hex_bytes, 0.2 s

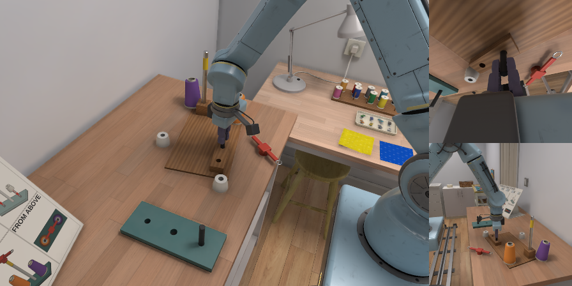R 51 524 629, 0 100 0, 56 0 83, 10. Camera 587, 4 65 76, 100 -6 0

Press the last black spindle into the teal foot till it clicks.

800800800800800800FF3
